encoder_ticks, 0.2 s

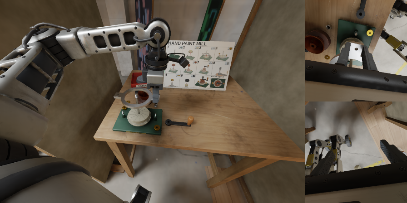R joints 18 130 -22 131 121 -67 20, 269 -380 155, 0 0 -100, 0 -100 0, 110. L joints 101 43 -87 111 -79 96 -3, 399 152 160, 0 0 -100, -95 -31 0, 28. Torso joints 373. Base. Head 25 42. Camera 116 35 412, 67 31 -67, 42 -91 0
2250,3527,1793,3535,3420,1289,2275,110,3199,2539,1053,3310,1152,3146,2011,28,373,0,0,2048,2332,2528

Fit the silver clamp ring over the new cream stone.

2253,3529,1794,3533,3424,1285,2273,110,3158,2544,1017,3328,1101,3099,2014,16,370,0,0,2048,2331,2528
